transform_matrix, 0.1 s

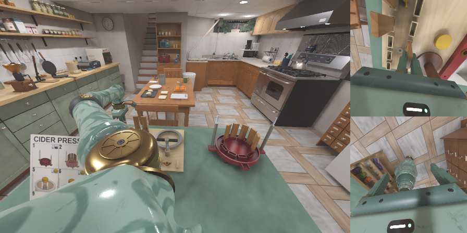R 298 -395 270, 0 1 -100, -57 -82 -1, 110. L -10 806 104, 0 0 -100, -38 -93 0, 11. Base. Head 72 31. Camera 92 86 554, 27 81 -51, 95 -31 0
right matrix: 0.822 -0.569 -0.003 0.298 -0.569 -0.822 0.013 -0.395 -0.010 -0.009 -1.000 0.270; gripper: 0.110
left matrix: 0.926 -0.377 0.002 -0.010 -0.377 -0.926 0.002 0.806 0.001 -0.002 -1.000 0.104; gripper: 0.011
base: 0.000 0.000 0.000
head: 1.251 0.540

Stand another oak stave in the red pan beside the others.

right matrix: 0.822 -0.570 -0.003 0.298 -0.569 -0.822 0.013 -0.395 -0.010 -0.009 -1.000 0.270
left matrix: 0.926 -0.377 0.002 -0.009 -0.377 -0.926 0.002 0.806 0.001 -0.002 -1.000 0.118; gripper: 0.000
